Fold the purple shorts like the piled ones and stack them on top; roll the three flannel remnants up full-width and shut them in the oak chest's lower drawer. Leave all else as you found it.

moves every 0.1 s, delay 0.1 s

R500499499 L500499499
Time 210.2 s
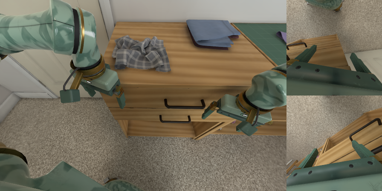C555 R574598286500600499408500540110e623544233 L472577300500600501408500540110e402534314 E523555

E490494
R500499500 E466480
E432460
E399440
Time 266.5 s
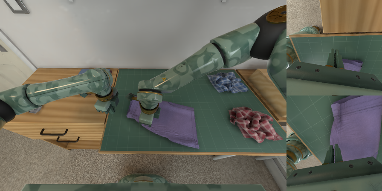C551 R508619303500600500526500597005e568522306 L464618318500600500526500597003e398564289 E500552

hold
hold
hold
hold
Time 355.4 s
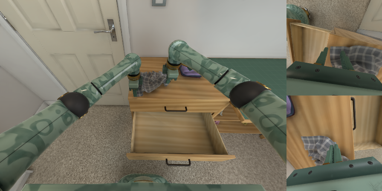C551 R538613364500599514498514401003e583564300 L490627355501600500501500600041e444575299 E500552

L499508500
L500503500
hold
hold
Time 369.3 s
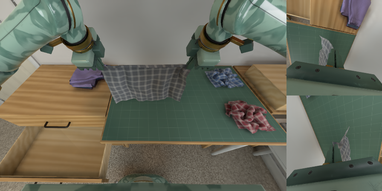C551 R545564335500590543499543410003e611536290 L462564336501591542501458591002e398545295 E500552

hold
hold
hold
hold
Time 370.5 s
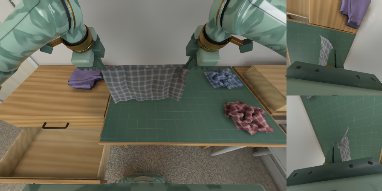C551 R545563335500590543499543410003e611536291 L462564336501591542501458591002e398545295 E500552

hold
hold
hold
hold
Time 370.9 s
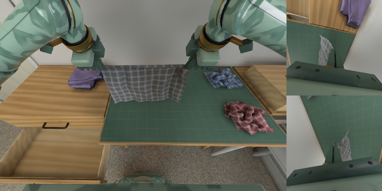C551 R545563335500590543499543410003e611536291 L462564336501591542501458591002e398545295 E500552

hold
hold
hold
hold
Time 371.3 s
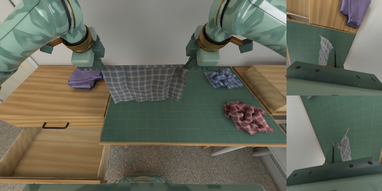C551 R545563335500590543499543410003e611536291 L462564336501591542501458591002e398545295 E500552

hold
R498503491500505500500 L500503505501505504500
R494507483500510500500 L500507510502509508500
R491508480500512500500 L500509512503511510500
R490508480499512500500 L500508512504512510500e505506502
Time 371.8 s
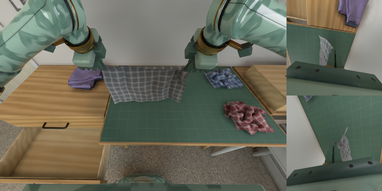C551 R544565332503590543493543410003e610534291 L462565338499590543509457590002e400546296 E500552

R491509479499511500500 L500508512504512510500e505506502
R491509479499511500500 L500508512503512510500
R491509479500512500500 L501508512503512510500
R490508479500512500500 L501508513503512510500
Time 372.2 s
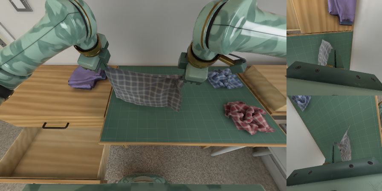C551 R540569324510590541478543412003e606528294 L462569343494588547530456585002e402550297 E500552

R490508479499512501500 L501508512503512510500e506512501
R490508479499512501500 L500508512503512510500e504508500
R491508480499512500500 L500507512504511509500e504509500
R490508480499512500500 L501507512503511509500
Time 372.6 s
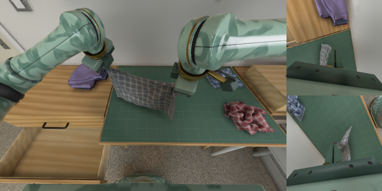C551 R536572315517591539463542417003e600521296 L462572348490585552550459576002e405554297 E500552

R486505482498513502500 L504505514503512509500
R481502485497514504500 L506502516502512509500
R479501487495514505500e477492507 L508501516501511508500
R478501488495514505500e479495506 L507500516501511508500e508504502
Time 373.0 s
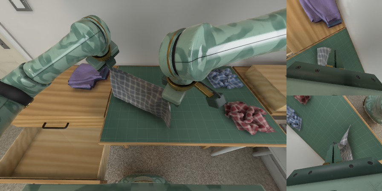C551 R531574308522592533447540425003e590515299 L463575354488582557567465565002e409559298 E500552

R479501488495514505500e479495505 L508500516501511508500e513506503
R478500487496514505500e480494504 L507500516502511508500
R478500487496514505500 L508501516502511508500
R478500488495514505500 L508499516502511508500
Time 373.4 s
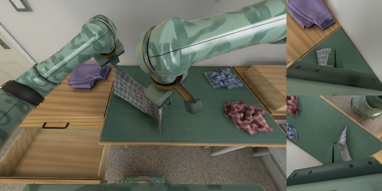C551 R521575303522595522430531436003e581512301 L466576362488580559580473553002e414561299 E500552

R478501487495514505500 L508500516501511508500
R478501488496514505500 L508500516501511508500
R476501491497514505500 L509500513501511507500e511504503
R474501495497514506500 L511500509501511505500e510505502
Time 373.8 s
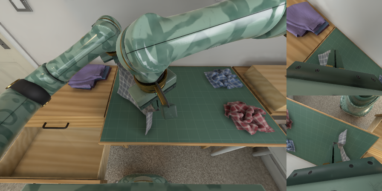C551 R512576298519597512416522450003e573510302 L470576369488578562590483539002e419561301 E500552

R474501496498514506500 L512501507500511505500
R474500496499514506500 L513500507500511504500
R473501496499514506500e485503502 L513500507500511504500
R473501497499514507500e485505502 L513500507500511504500
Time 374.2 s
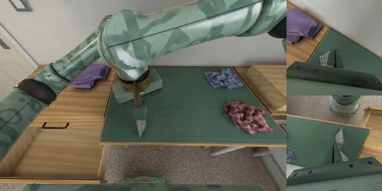C551 R501576296513599506406514468003e565510303 L475576372492577563596490525002e423562302 E500552

R473501498499514507500e486506502 L513500507500511505500
R474500497498514506500 L513500507500511505500
R473500496498514506500 L513501506500511504500
R475502497499514506500 L512502506500510504500
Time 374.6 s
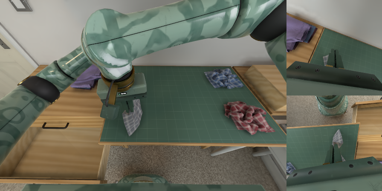C551 R490577295505600501401506487003e559512303 L480577375497577564600497509002e425560303 E500552

R487513498499509506500 L510512503499505504500
R501525499500503507500 L508523502497499505500
R508531500500500507500 L508531501496497505500
R509531500500500506500 L508531500496497505500
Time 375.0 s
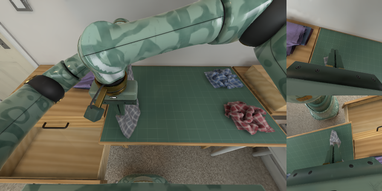C551 R484582294497600500400497501003e557516305 L485582377497578562600503501002e430561304 E500552

R508531499500500506500e518531506 L507531499496496505500
R507531499500500506500e519533505 L507530499495496505500
R508531499500500506500 L508530500495497505500
R508528499500500505500 L507528500496497504500
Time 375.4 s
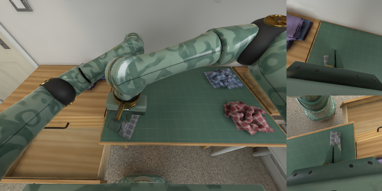C551 R487595294488599500401488501003e565529307 L488595377488582556599510506002e438564304 E500552

R505518499500500504500 L504517499498498503500
hold
hold
hold
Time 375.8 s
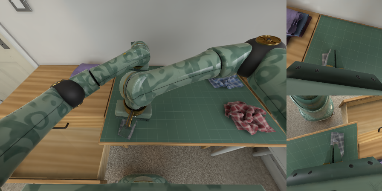C551 R489603294482598500402482501003e569536307 L489603377483583552598515509002e443565303 E500552

L500500500
B500496500
B501487500
B503475500
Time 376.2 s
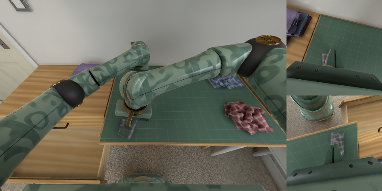C551 R489603294483598500402483501003e570536307 L490603377483583552599515509002e443565303 E500552

B504463499
B504453499
B504445499
B505439499
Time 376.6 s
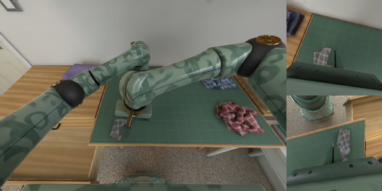C551 R489603294483598500402483501003e570536307 L490603377483584552599515508002e443565303 E500552

B506437499
B506437499
B506440499
B505444500
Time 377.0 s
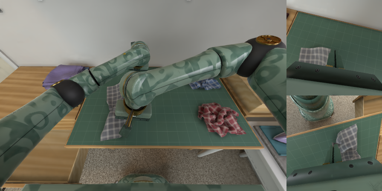C551 R489603294482598500402482501003e569536307 L489603377483583552598515508002e442565303 E500552

B504452500
B503462499
B503473499
B502485500
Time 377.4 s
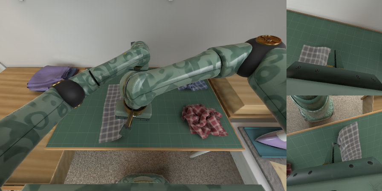C551 R489603294482598500402482501003e569536307 L489603377483583552598515509002e442565303 E500552

hold
hold
hold
hold
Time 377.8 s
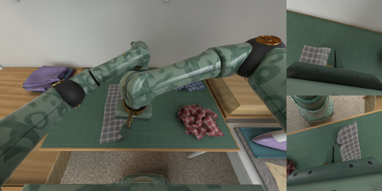C551 R489603294482598500402482501003e570536307 L489603377483583552598515509002e443565303 E500552

hold
hold
hold
R504505499 L504505500501500500500
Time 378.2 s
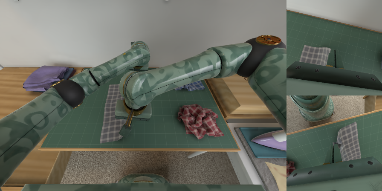C551 R489603294482598500402482501003e569536307 L489603377483583552599515509002e443565303 E500552

R508512499500500501500 L508511500502499501500
R510515499 L510515500503499501500
R510514499500500502500 L510515500503499501500
R510514499 L509514500503499501500
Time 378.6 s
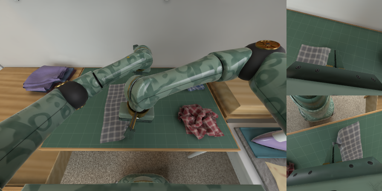C551 R492607294482598500402482500003e572539307 L492607377482582554598516510002e446566303 E500552

R510514499 L510514501503499501500
R510514499500499501500 L510514501
R510514499 L510514500502500501500
R511514499500500502500 L509513500503499501500
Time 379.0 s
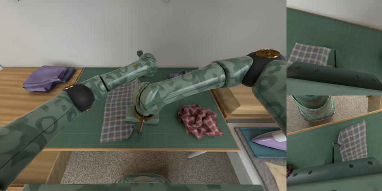C551 R496613294480598500402480500003e577544306 L496613378480580556598517512002e451568301 E500552

R510513499 L510512500503499501500
R510512498501500502500 L510511501503499502500
R511512498501500502500 L510512501503499502500
R511512498500500502500 L511512501503499501500
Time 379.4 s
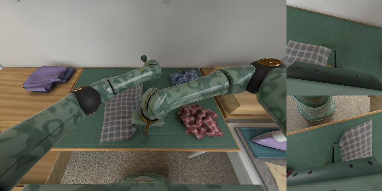C551 R500619294478597500403478500003e583549304 L500619378477578559597518514002e457569300 E500552

R510512499 L511511501503499501500
R510512499500500502500 L510511501503499501500
R510511499 L509511500503499501500
R507507498 L506507500502500501500
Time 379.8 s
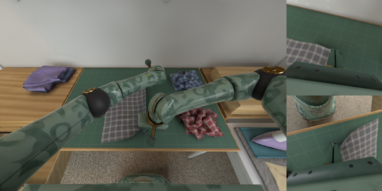C551 R505624294475597500403475500003e589553301 L505624378475575561597519516002e465569297 E500552

hold
hold
hold
R500499499499500500510 L500499500500500500510
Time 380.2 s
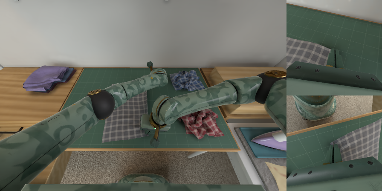C551 R506626293474597501403474500003e591555300 L506626378474574562597520517002e468569296 E500552

R500499499499500500509 L500499500500500500509
R500499500500500500510 L500499500500500500512
hold
hold
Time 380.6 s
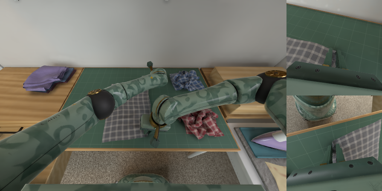C551 R506626293474597500403474500022e591555300 L506626378474574562597520517022e468569296 E500552

R505500500 L503498498
R512499500 L508496495
R517498499 L512494494
R518498499 L513493493
